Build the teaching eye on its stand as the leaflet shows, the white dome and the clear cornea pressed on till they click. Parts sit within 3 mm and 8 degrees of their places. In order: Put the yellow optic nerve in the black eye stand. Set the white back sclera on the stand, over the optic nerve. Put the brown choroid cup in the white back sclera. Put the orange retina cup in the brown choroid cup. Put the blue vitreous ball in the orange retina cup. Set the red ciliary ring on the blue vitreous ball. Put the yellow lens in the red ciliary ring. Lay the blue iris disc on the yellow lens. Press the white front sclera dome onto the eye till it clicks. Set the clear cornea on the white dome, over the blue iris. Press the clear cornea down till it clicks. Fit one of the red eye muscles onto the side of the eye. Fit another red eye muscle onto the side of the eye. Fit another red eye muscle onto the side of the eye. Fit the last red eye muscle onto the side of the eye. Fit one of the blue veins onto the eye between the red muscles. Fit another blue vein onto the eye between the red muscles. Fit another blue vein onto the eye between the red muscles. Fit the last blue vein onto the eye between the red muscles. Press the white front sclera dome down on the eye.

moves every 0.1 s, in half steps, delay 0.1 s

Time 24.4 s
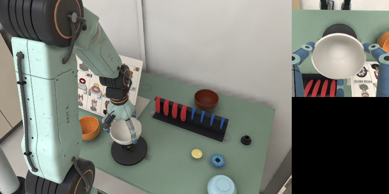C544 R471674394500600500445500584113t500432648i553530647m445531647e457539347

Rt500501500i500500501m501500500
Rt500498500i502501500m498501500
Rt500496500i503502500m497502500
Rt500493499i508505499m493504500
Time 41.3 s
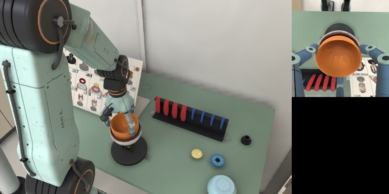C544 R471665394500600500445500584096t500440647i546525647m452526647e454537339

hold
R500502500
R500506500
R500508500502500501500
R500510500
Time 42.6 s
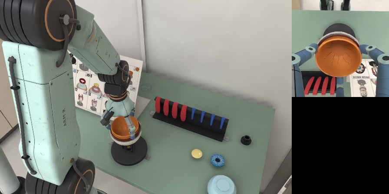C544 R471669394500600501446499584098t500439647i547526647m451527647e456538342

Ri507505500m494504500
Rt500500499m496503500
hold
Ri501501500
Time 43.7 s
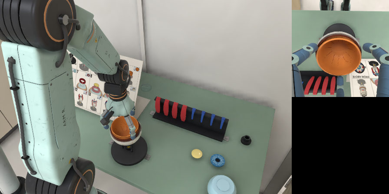C544 R471667394500600501446499584110t500437647i555531647m445531647e455537341

R542476474t500501500i500501500m500501500
R570486459t500504500i496497500m504498500
R593496443498500499500t500499500i501500500m499501500
R604504438i501500500
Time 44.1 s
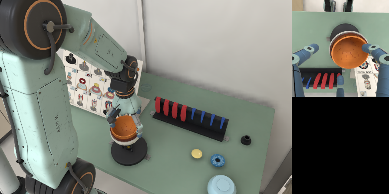C544 R480662388499600501445498584105t500440647i552530647m448530647e453536334

R608510435
R609518433
R606524434
R607528432496500498500
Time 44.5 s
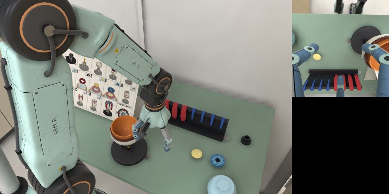C544 R503664375499600502445498584105t500439647i553530647m448530647e458537337

R608530435
R608530435
R605530436
R605530436
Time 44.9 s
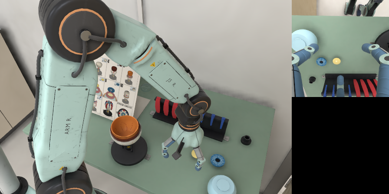C544 R527670360499600501445499584106t500439647i553530647m448530647e474541341

R601530441
R583526450
R564524460
R538526477
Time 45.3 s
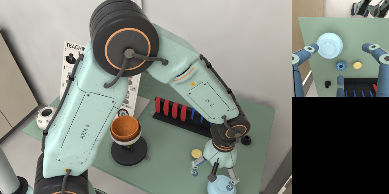C544 R548676348499600501445499584106t500439647i553530647m448530647e491548339

R516528490
R503518499
hold
hold
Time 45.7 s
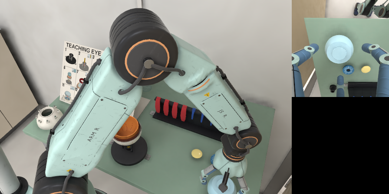C544 R553681344500600500445500584106t500439647i553530647m448530647e497552339

hold
R504520502
R505538503
R504546502
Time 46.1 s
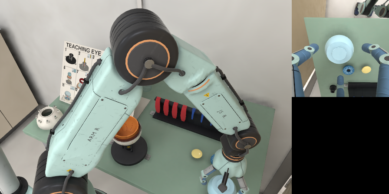C544 R553682345500600500445500584106t500439647i553530647m448530647e498553339

R500546500
R500536500
R500522500
R500510500
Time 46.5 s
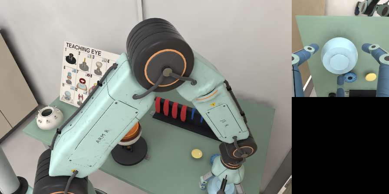C544 R554692345500600500445500584106t500439647i553530647m448530647e504558340

hold
R500500500
Rt500513500i490495500m509494500
hold
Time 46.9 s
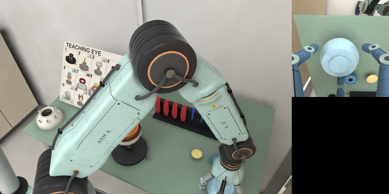C544 R554693345500600500445500584105t500439647i553530647m448530647e505559340

Ri490495500m510494500
Rt500492500i490494500m510494500
Rt500495500i497498499m504498499
Rt500504500i489494498m512494498
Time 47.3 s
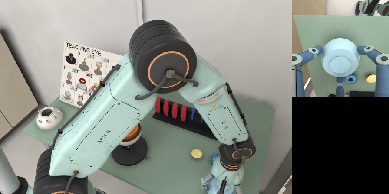C544 R554693345500600500445500584086t500445647i543524647m457524647e505559340

Rt500515499i480490496m520490496
Rt500515499i479489496m521490496
Rt500513499
Ri479490496
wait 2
R499482502m521490496
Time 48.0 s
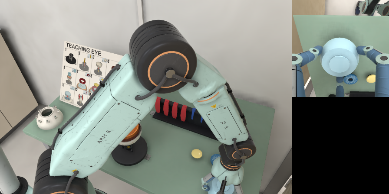C544 R554693345500600500445500584082t500449647i542523646m458522646e505559340

R494464504
R475454514
R453450528
R433450541
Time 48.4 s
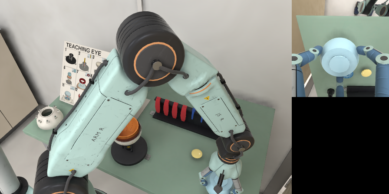C544 R550685347500600500445500584082t500449647i542523646m458522646e499554340

R423448547
R418446549
R417448550
R417450550
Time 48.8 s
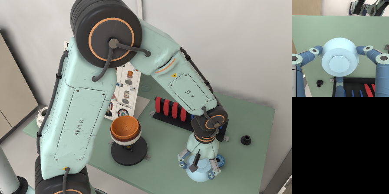C544 R533674357501600500445501584082t500449647i542523646m458522646e482545342

R417448550
R417448550
R419450551i479491496m521491496
R419450551
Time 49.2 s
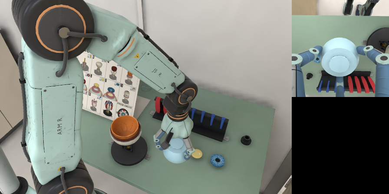C544 R515662368501600500445501584082t500449647i542523646m458522646e464538338

R417452550
R416458552
R411464554
R410478556
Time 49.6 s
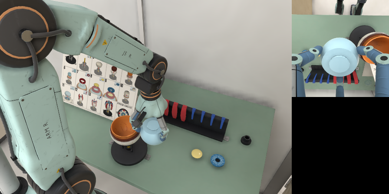C544 R496653379501600500445501584082t500449647i542523646m458522646e451535331

R409492558
R415506554
R428516547
R451536532
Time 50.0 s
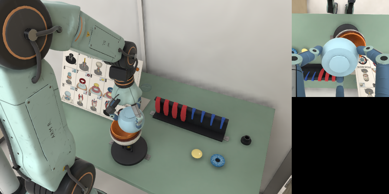C544 R477652391501600499445501584082t500449647i542523646m458522646e450535328

R475550514
R490550506m522492496
R498538504
R500520500
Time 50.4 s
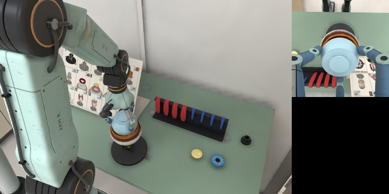C544 R472662394500600500445500584082t500449647i542523646m458523646e453536336

R498506499
hold
R500500500
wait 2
R500502500i478491496
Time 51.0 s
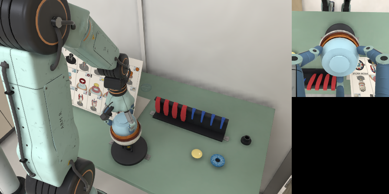C544 R472663394500600500445500584082t500449647i542523646m459523646e454537338

R500506500
R500508500
R500510500
R500510500t500509499i483493497m516493497
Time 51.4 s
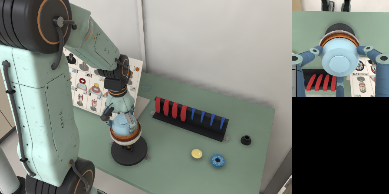C544 R472665394500600500445500584082t500449647i542523647m458523647e455537339

R500506500t500503500i494498500m506498500
Rt500499500i501501500m499501500
Rt500497500i503501500m497502500
Rt500496500i503502500m497502500
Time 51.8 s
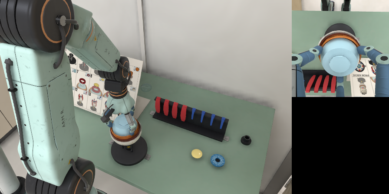C544 R472666394500600500445500584084t500448647i543524647m457524647e455537340

Ri504502500m496502500
Rt500499500i503502500m497502500
hold
hold
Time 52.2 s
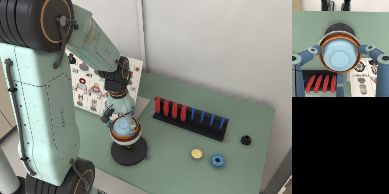C544 R472666394500600500445500584092t500445647i547526647m453526647e455537340

Ri500501500
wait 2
R500482500
R500464500t500505500i496498500m504498500
R500460500
R500464500t500501500i498499500m502499500
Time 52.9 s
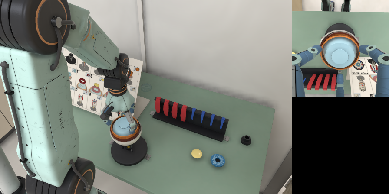C544 R472662394500600500445500584091t500446647i546527647m454526647e454536337

R500480500t500507499i491495499m510495499
Rt500503500i495497500m505498500
R502500501t500500499i501501500m499501500
Rt500497500
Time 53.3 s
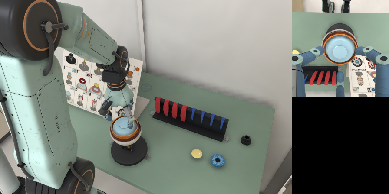C544 R472657394500600500445500584076t500453646i539522646m461522646e452536333

R500500500
B501503501
B502508502
B503513504
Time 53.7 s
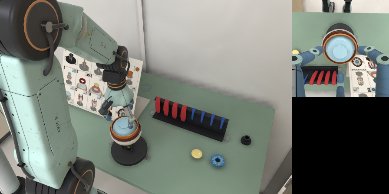C544 R472657394500600500445500584084t500450646i543525647m457525647e452536334

B505519506
B506524508
B507528509
B508531510
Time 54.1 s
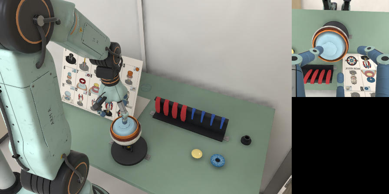C544 R465657400500600500444500583084t500450646i543525647m457525647e446536339

B509533511
B509535511
B509535511
B509534511
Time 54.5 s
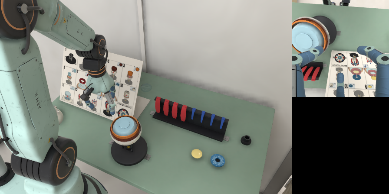C544 R452657412500600500441500581084t500450646i543525647m457525647e436536350

B508533511
B508531510
B507528509
B506523508
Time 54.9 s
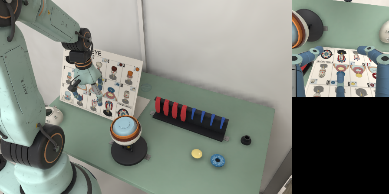C544 R439657423500600500439500579084t500450646i543525647m457525647e425536361

B505518506
B503512504
B502507502
hold
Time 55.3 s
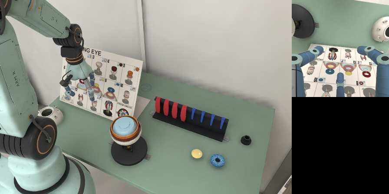C544 R431657429500600500437500578084t500450646i543525647m457525647e418536367

hold
hold
hold
hold
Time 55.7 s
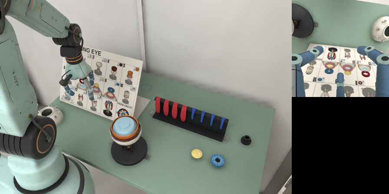C544 R431657430500600500437500578084t500450646i543525647m457525647e418536367

R505484510
R511464521500498500500
R520442536500492500500
R526422552500484500500
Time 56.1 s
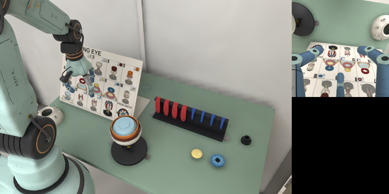C544 R432653432500600500437500577084t500450646i543525647m457525647e418535367

R532414565500478500500
R538420574500474500500
R545444590500472500500
R551470603500470500500
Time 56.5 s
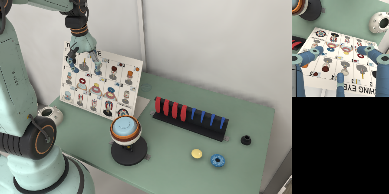C544 R439636445500600500425500567084t500450646i543525647m457525647e418536370

R553490607500466500500
R555498608501464498500
R555502608501464498500
R555502608501466498500
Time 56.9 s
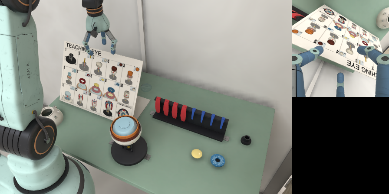C544 R450631468500600499411500546084t500450646i543525647m457525647e425543390

R555508608501466498500
R552518601503466499500
R540542582503470499500
R531570560503474499500
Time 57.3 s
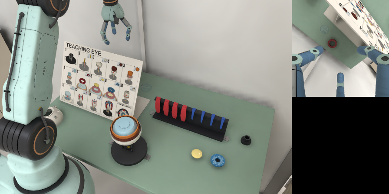C544 R462633491500600499402500521084t500450646i543525647m457525647e433557411

R519596538503474499500
R511612521501476498500
R508618514501482498500
R507620516500486500500
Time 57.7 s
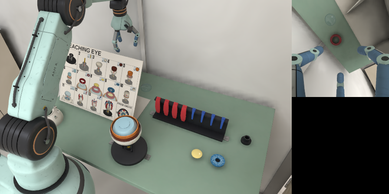C544 R467652501500600500400500502084t500450646i543525647m457525647e438569422

R508620517502492501500
R510616518
R510608518
R508596517
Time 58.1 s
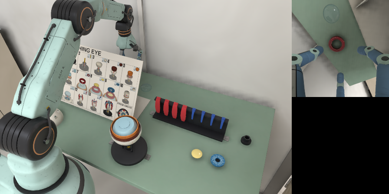C544 R468679505499600500400499495084t500450646i543525647m457525647e441582430

R505570510
R503544502
R501520498
hold
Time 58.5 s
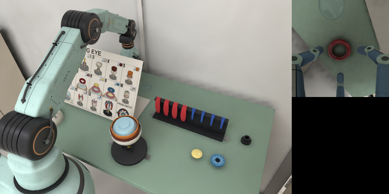C544 R470695507500600500400500495084t500450646i543525647m457525647e443592435

hold
hold
R503512499
R506526499
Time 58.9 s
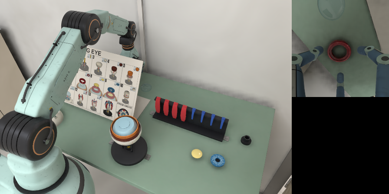C544 R470696507500600500400500495084t500450646i543525647m457525647e443592435

R504534500
R502532501
R500524500
R500518500
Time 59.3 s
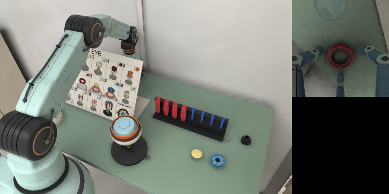C544 R471702507500600500400500495084t500450646i543525647m457525647e444597436

hold
R500502500
Rt500506500i495497500m505497500
Rt500512500i490494500m510494500
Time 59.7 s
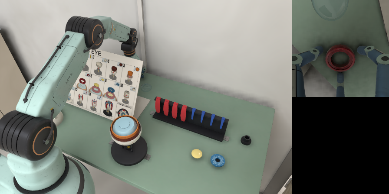C544 R471704507500600500400500495084t500450646i543525647m457525647e444598436

Rt500512500i490494500m510494500
Rt500511500i490494500m510494500
Rt500502499i497498499m503498499
Rt500504498i493496498m507496498
Rt500508498i489493497m511494497
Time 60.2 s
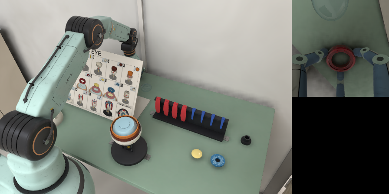C544 R471704507500600500400500495064t500460647i535520647m465520647e444598436

hold
hold
hold
R500482500t500508498
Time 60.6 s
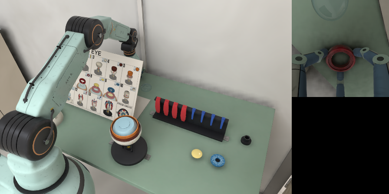C544 R471704507500600500400500495063t500461646i535520646m466519646e444598436

R499460497
R498434492
R500414486
R500404481498500499500
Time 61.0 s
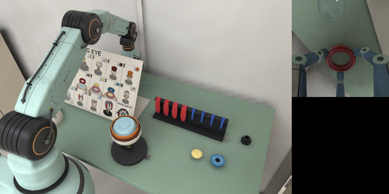C544 R470693506500600501400500495063t500461646i535520646m466520646e444592434

R501398479
R501396479
R501396479
R500398481500504500500
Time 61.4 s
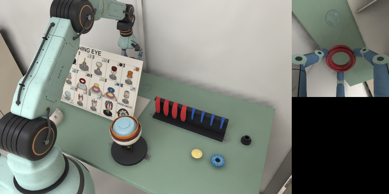C544 R471671501501600500400501495063t500461646i535520646m466520646e442577427

R503400481499510502500
R503400476499516502500
R504402467500518500500
R502408452498520499500
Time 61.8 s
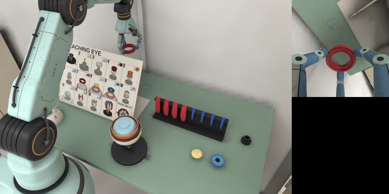C544 R471649496500600501400500504063t500461646i535520646m466520646e439567419

R502418437497524501500
R500442422499526502500
R499464407500526500500
R500482398500526500500
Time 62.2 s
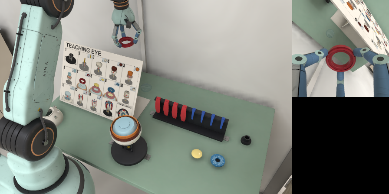C544 R471633481500600500402500522063t500461646i535520646m466520646e436554406

R501492397497528501500
R500498396497530501500
R500500398500528500500
R501500394500528500500
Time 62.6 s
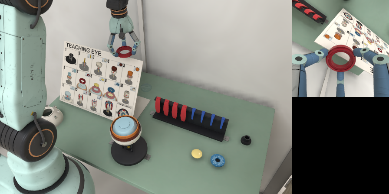C544 R471632458500600500410500543063t500461646i535520646m466520646e431543389

R500504396497530501500
R500514398497530501500
R501524401497528501500
R500534403497526501500
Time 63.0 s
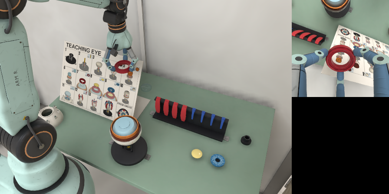C544 R472634435500600501421500562063t500461646i535520646m466520646e423537373

R500544406498526499500
R500550410498524499500
R500552410498522499500
R500550410498520499500
